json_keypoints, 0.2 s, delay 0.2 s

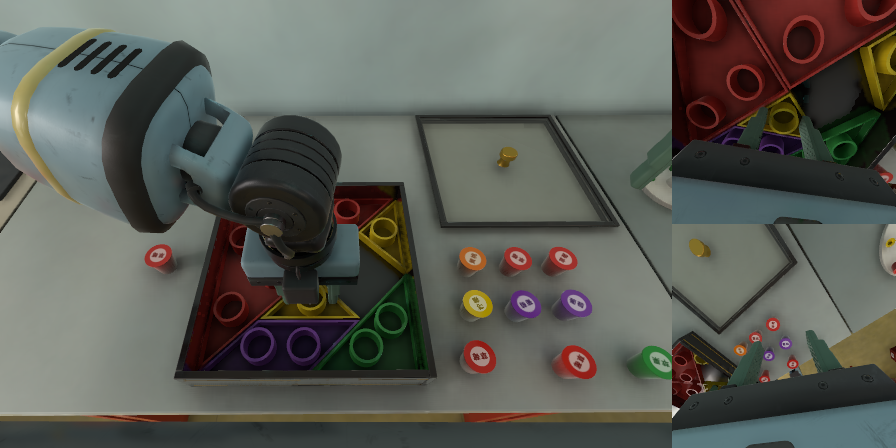R 427 -348 179, 0 0 -100, -43 -90 0, 60. L 373 33 36, 0 -1 -100, 1 -100 1, 46. Base. Head 0 55. Camera 211 0 418, 58 0 -82, 0 -100 0
{"right": {"points": [427.3, -348.8, 298.6, 444.3, -312.2, 178.8, 410.1, -384.3, 178.4]}, "left": {"points": [373.2, 34.0, 156.0, 373.1, 0.0, 36.3, 372.7, 65.6, 35.6]}, "base": [0.0, 0.0, 0.000], "head": [0.002, 0.958]}

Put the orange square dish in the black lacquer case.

{"left": {"points": [390.1, 54.6, 183.3, 391.5, 20.8, 63.7, 388.2, 86.3, 63.0]}, "base": [-0.2, 0.0, 0.000], "head": [0.000, 0.956]}
